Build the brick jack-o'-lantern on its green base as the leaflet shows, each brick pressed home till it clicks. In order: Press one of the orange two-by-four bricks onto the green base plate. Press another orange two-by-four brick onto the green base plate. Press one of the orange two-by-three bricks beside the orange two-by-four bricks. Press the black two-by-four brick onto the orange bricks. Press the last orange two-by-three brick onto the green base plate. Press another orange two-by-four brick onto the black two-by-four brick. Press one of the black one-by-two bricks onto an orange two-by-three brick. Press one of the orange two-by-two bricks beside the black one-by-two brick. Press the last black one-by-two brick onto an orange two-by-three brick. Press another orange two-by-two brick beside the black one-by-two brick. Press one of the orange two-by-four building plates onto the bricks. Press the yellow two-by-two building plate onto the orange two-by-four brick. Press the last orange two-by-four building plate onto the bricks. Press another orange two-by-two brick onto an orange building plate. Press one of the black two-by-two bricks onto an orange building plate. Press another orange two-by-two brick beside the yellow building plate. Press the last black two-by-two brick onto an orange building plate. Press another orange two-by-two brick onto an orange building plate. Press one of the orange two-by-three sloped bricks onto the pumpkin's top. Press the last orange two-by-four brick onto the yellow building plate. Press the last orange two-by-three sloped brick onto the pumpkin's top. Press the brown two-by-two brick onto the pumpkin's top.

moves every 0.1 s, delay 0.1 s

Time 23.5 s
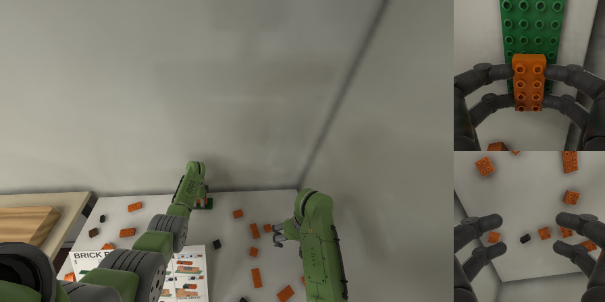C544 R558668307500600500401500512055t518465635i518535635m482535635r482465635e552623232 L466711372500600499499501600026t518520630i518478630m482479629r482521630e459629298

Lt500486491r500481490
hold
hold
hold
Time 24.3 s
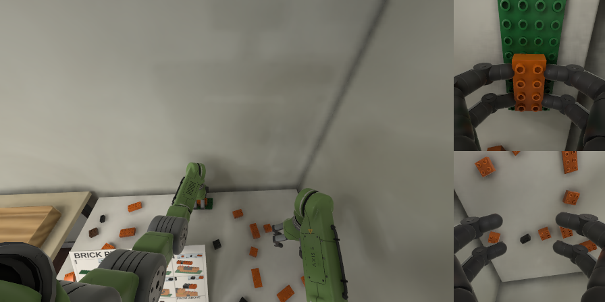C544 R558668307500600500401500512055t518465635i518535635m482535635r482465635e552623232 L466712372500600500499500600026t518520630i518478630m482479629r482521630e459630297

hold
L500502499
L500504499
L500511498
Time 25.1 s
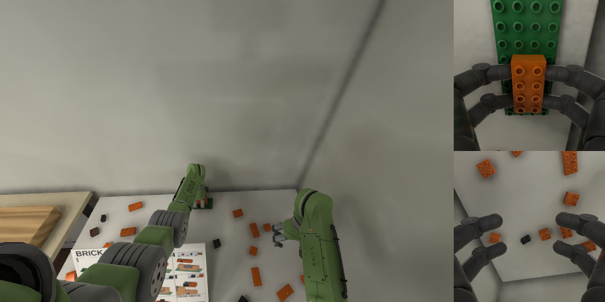C543 R557668308500600500401500512055t518465635i518535635m482535635r482465635e552623235 L465714376500600502500498600027t518520628i518477628m482478628r482520628e459628303

L499507496
L499497495
L499495496
hold
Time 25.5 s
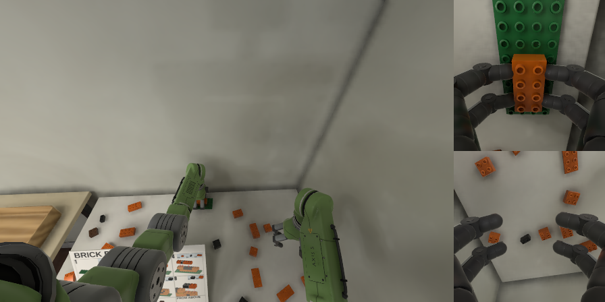C544 R558668307500600500401500512055t518465635i518535635m482535635r482465635e552623232 L465713372500600500500500600026t518520630i518478629m482478629r482520629e459629298

L500496497
hold
hold
hold
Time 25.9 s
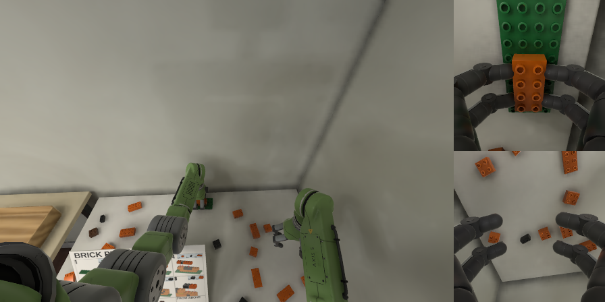C544 R558668307500600500401500512055t518465635i518535635m482535635r482465635e552623232 L465713372500600500500500600026t518520630i518478629m482479629r482520629e459630298

hold
hold
L499500500
L499500500
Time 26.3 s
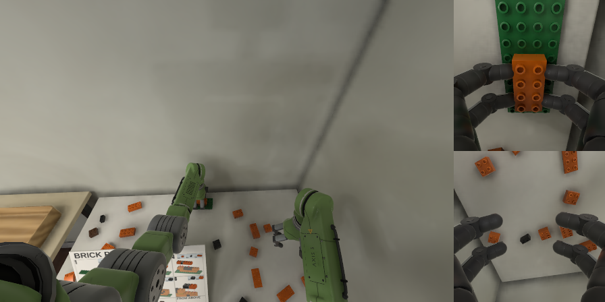C544 R558668307500600500401500512055t518465635i518535635m482535635r482465635e552623232 L465713372500600500500500600026t518520630i518478629m482479629r482520629e459629298

L499501500
hold
L500501500
L500503500500499500500
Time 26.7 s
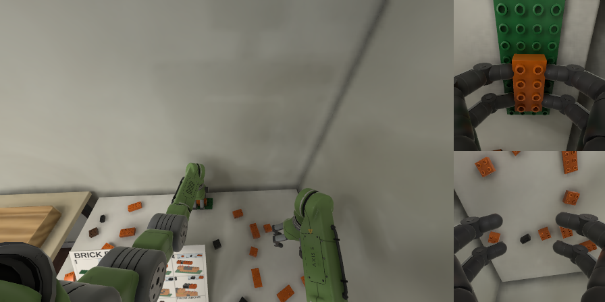C544 R558668307500600500401500512055t518465635i518535635m482535635r482465635e552623232 L465713373500600500500500600026t518520630i518478629m482479629r482520629e459629299

L500511498
L500518496
L500519495
hold
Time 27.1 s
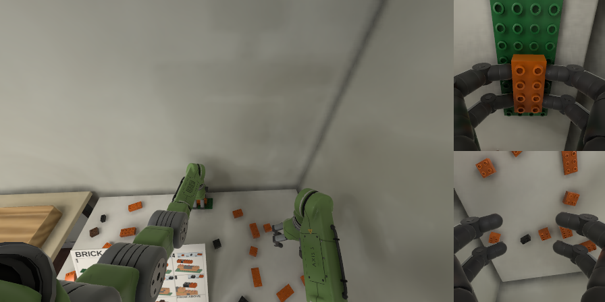C543 R557668308500600500401500512055t518465635i518535635m482535635r482465635e552623234 L465714376500600502499498600027t518520629i518478628m482478628r482520628e459628303

hold
hold
L499507495
L499498495
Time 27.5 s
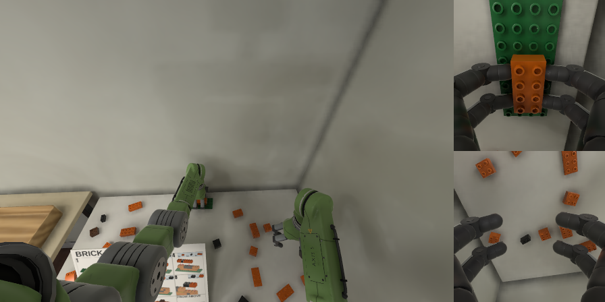C544 R558668308500600500401500512055t518465635i518535635m482535635r482465635e552623234 L465714375500600501499499600027t518520629i518478628m482478628r482520628e459627303

L500496495
L500496497
L500496497
hold
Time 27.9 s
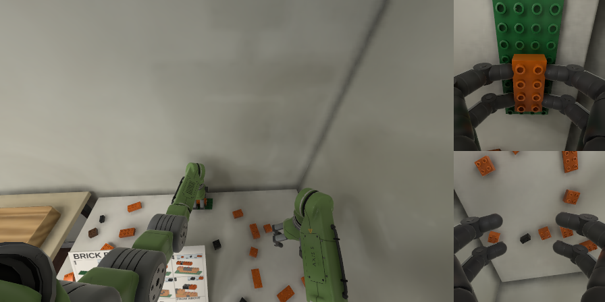C544 R558668307500600500401500512055t518465635i518535635m482535635r482465635e552623231 L465713372500600500499500600026t518520630i518478629m482479629r482520629e459629298

hold
hold
L500501500
L500502500
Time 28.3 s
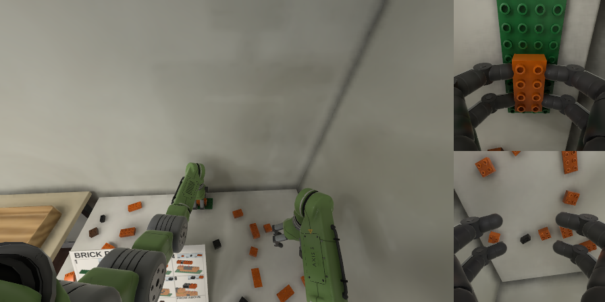C544 R558668307500600500401500512055t518465635i518535635m482535635r482465635e552623232 L465713373500600500499500600026t518520630i518478629m482479629r482520629e459629298

L500502499500501500500
L500503499
L500510498
L500517497
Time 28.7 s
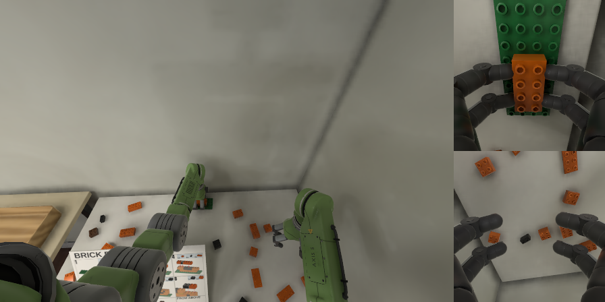C544 R558668307500600500401500512055t518465635i518535635m482535635r482465635e552623232 L465714373500600500500500600026t518520630i518478629m482478629r482520629e459629299

L500518496
hold
hold
hold
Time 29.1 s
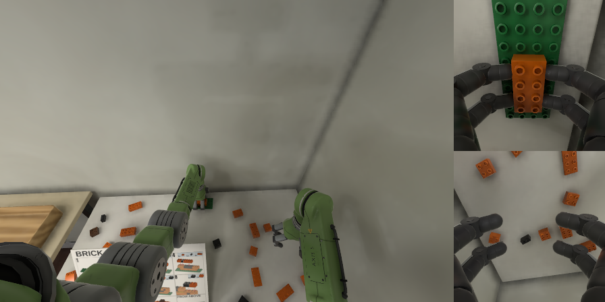C543 R558668308500600500401500512055t518465635i518535635m482535635r482465635e552623234 L465715375500600501500499600027t518520629i518478629m482478629r482520629e459628303

L499508497499500500500t500493497i500512496m500512496r500490496
L499503499500500500500t500500501i500501500m500501500r500500501
L500501499t500501500i500500501m500500501
L500501499t500502500i500499500m500499500r500501500
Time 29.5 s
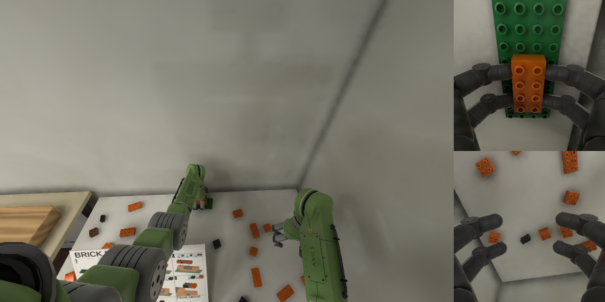C544 R558668308500600500401500512055t518465635i518535635m482535635r482465635e552623233 L465715374500600501500499600028t518520629i518477629m482477629r482521629e459628300

Lt500503500i500499500m500499500r500502500
L500499498t500503501i500498500m500498500r500503500
L500488498t500510502i500491503m500491502r500510501
L497478498500498500500t500512505i500488507m500488507r500514506
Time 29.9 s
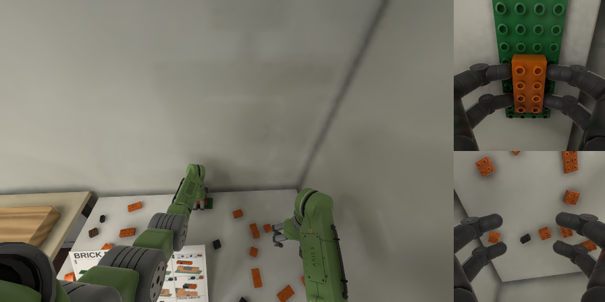C544 R558668307500600500401500512055t518465635i518535635m482535635r482465635e552623232 L465714373500600501500499600033t518524630i518475629m482475629r482523629e459629299

L482478495500483500500t500510505i500491506m500490506r500511506
L465484491500467500500
L457489490500459500500
L455492490499458500500
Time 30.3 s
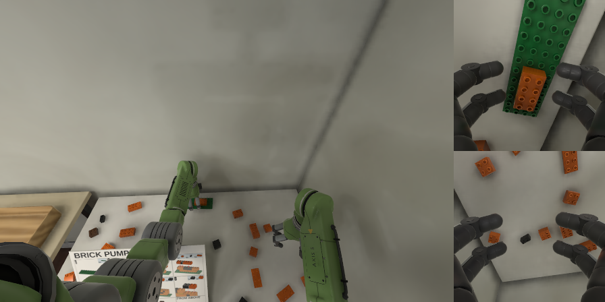C544 R557668307500600500401500512055t518465635i518535635m482535635r482465635e552623232 L455706371500600501468499595055t518535635i518465635m482465635r482536635e456632294

L455493489499458500500
L455493490499458500500
L456494489499457500500
L456495489500457500500
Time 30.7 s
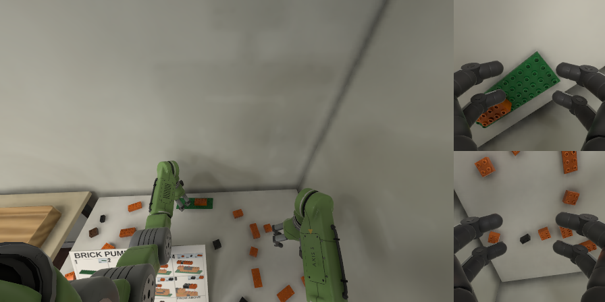C544 R558668307500600500401500512055t518465635i518535635m482535635r482465635e553623232 L437704366500600500419500558055t518535635i518465636m482465635r482536635e449634290

L456496489500458501500
L456497489499459501500
L457497490500458500500
L457497490500458500500
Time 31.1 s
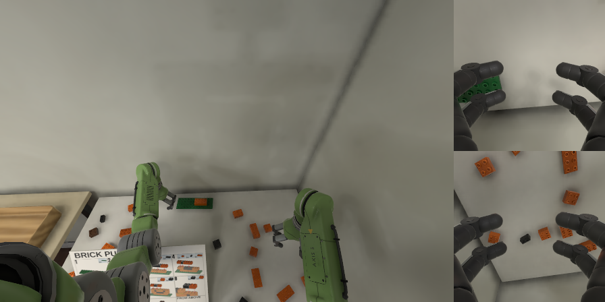C544 R558668307500600500401500512055t518465635i518535635m482535635r482465635e553623232 L418702362500600500400500499055t518535635i518465636m482464635r482536635e442634288

L457498490500458501500
L456499489500458501500
L456500489500458501500
L456500490500458501500
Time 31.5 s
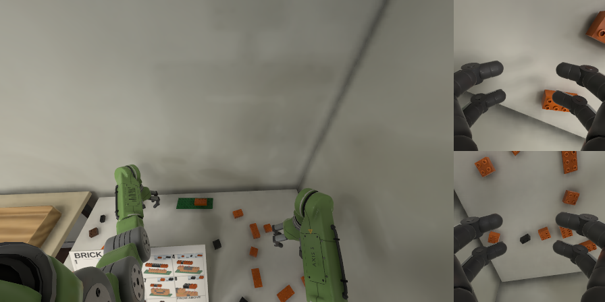C544 R558668307500600500401500512055t518465635i518535635m482535635r482465635e553623232 L399702357500600500419500441055t518535635i518465636m482464635r482536635e434633288

L457501490500458500500
L457501489500458500500
L456502489500458501500
L458503490500459501500
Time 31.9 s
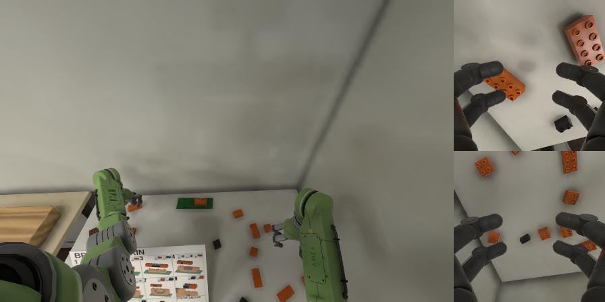C544 R558668307500600500401500512055t518465635i518535635m482535635r482465635e553623232 L380703353501600500469500405055t518535635i518465636m482464635r482536635e424629290

L464504491500464501500
L473503493500473501500
L485501495501485501500
L496499498501495501500
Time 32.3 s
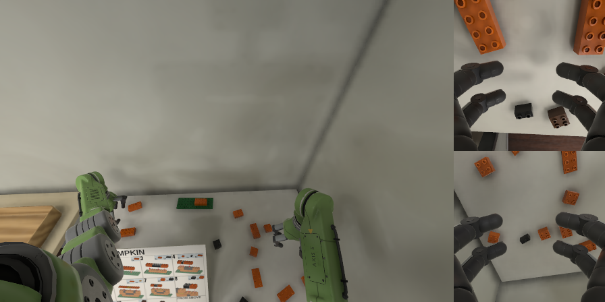C544 R558668307500600500401500512055t518465635i518535635m482535635r482465635e553623232 L366705350501600499516499401055t518535635i518465636m482464635r482536635e414621293

hold
hold
hold
hold
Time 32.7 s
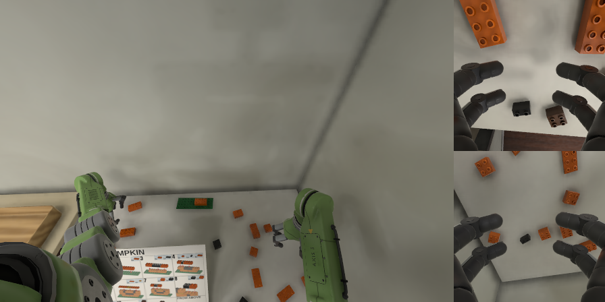C544 R558668307500600500401500512055t518465635i518535635m482535635r482465635e553623232 L366705350500600500517500402055t518535635i518465636m482464635r482536635e414621293

hold
hold
L502498499
hold
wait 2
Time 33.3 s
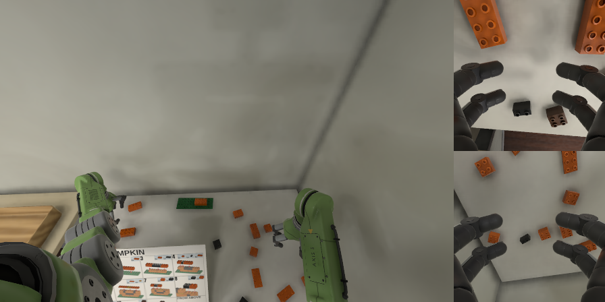C544 R558668307500600500401500512055t518465635i518535635m482535635r482465635e553623232 L366705350500600500517500402055t518535635i518465636m482464635r482536635e414621293

R501498499 L500497499
R501491499e500492501 L500491499e499491501
R501483499e500483501 L501482499e500483501
R501476499e500477501 L501474498e501479500
R501473498e500476501 L501472498e501479499
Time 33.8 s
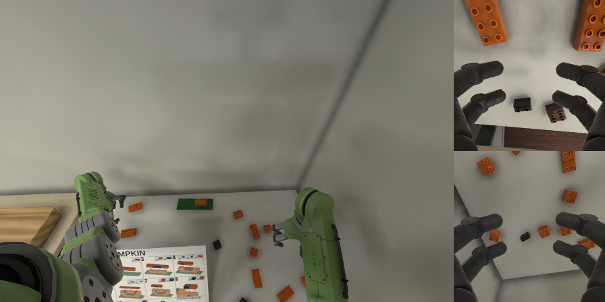C544 R558667307500600500401500512055t518465635i518535635m482535635r482465635e553622232 L366704350500600500517500402055t518535635i518465636m482464635r482536635e414621293

R501475498e500477501 L501474498e500478500
R501477499e500478501 L501476499e500477501
R501479500e500479501 L501478499e499477502
R500485499e500482500 L501484499e498475503
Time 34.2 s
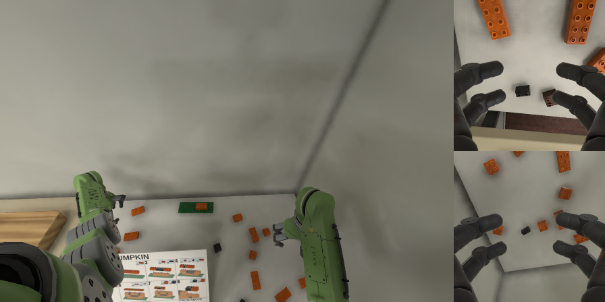C544 R558666307500600500401500512055t518465635i518535635m482535635r482465635e553622232 L366703350500600500517500402055t518535635i518465636m482464635r482536635e414622292

R500494499 L501493499
R501499499
hold
hold
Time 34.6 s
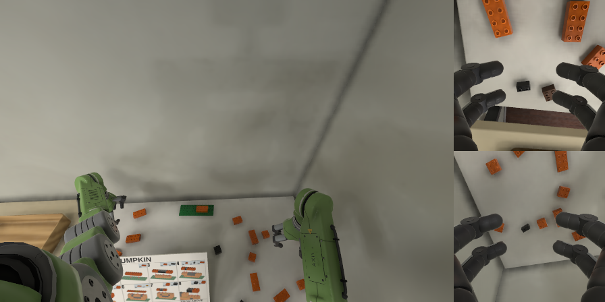C544 R558668307500600500401500512055t518465635i518535635m482535635r482465635e553623232 L366705350500600500517500402055t518535635i518465636m482464635r482536635e414621293

hold
L508505492
L517512484
L524521477
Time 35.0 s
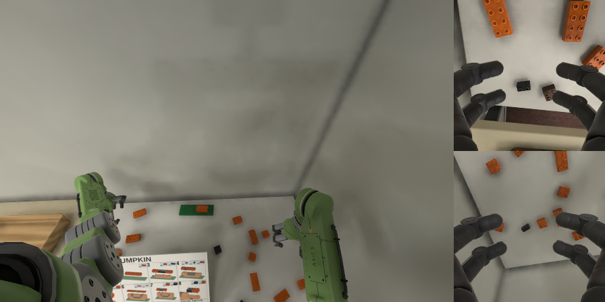C544 R558668307500600500401500512055t518465635i518535635m482535635r482465635e553623232 L367706349500600500517500402055t518535635i518465636m482464635r482536635e415623292

L527526475
L528531473500499500500
L527531475
L522527479
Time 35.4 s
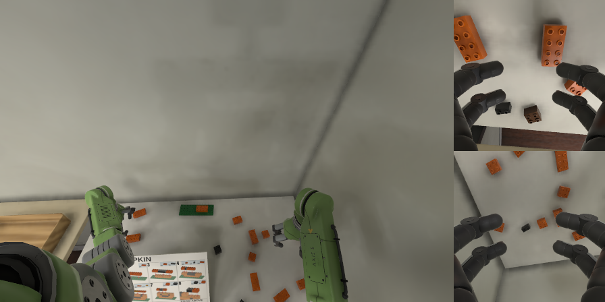C544 R558668307500600500401500512055t518465635i518535635m482535635r482465635e553623232 L377717339500600500518500402055t518535635i518465636m482464635r482536635e425635281

L516521485
L509512491
hold
L501499499
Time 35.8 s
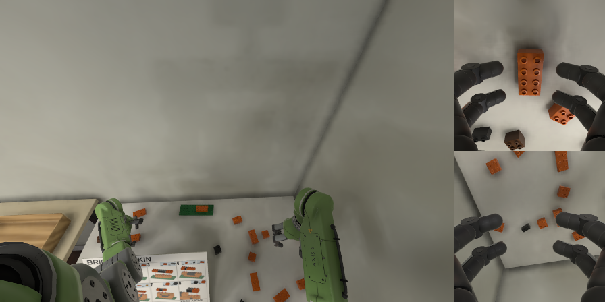C544 R558668307500600500401500512055t518465635i518535635m482535635r482465635e553623232 L384726333500600500518500402055t518535635i518465636m482464635r482536635e430640275

hold
L500501499t500498498i500502496m500503496r500497496
L498511499t500491495i500508495m500508495r500491495
L496521499t500488496i500511496m500512496r500488496
L497518499i500511498m500511498r500489498
